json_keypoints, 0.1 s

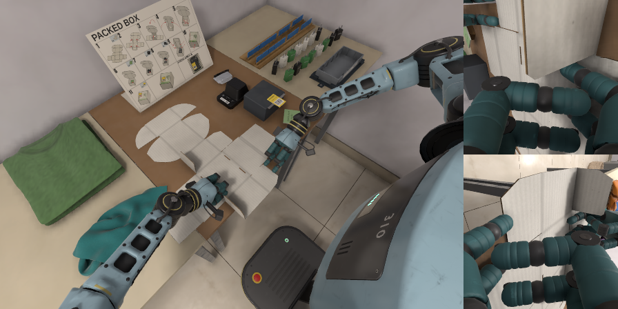R 354 -115 39, 0 83 -56, 0 56 83, 0, tips 19 -33 131, 19 -21 85, -19 -21 85, -19 -34 131. L 417 31 31, 0 -78 -62, 0 62 -78, 0, tips 19 25 130, 19 21 84, -19 21 84, -19 23 131. Base. Camera 209 186 654, 37 -35 -86, -71 -70 -2
{"right": {"points": [353.6, -214.4, 106.0, 353.7, -120.8, 30.4, 353.6, -109.5, 46.9], "thumb": [18.9, -33.1, 131.2], "index": [18.6, -21.4, 84.9], "middle": [-18.6, -21.3, 84.9], "ring": [-18.6, -33.6, 130.8]}, "left": {"points": [417.6, 124.5, 106.1, 417.2, 36.7, 23.7, 417.3, 24.3, 39.3], "thumb": [18.9, 25.0, 129.6], "index": [18.6, 21.5, 84.5], "middle": [-18.6, 21.5, 84.5], "ring": [-18.6, 23.1, 130.8]}, "base": [0.0, 0.0, 0.000]}

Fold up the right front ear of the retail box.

{"right": {"points": [354.9, -215.0, 114.2, 354.9, -115.7, 46.2, 354.8, -105.8, 63.6], "thumb": [17.8, -25.7, 131.7], "index": [18.6, -21.5, 85.0], "middle": [-18.6, -21.5, 85.0], "ring": [-18.6, -33.6, 132.9]}, "left": {"points": [416.0, 123.9, 98.4, 416.0, 39.5, 11.5, 415.9, 19.1, 37.6], "thumb": [19.6, 50.4, 130.5], "index": [18.6, 21.5, 84.2], "middle": [-18.6, 21.5, 84.2], "ring": [-18.6, 23.7, 130.9]}, "base": [0.0, 0.1, 0.001]}
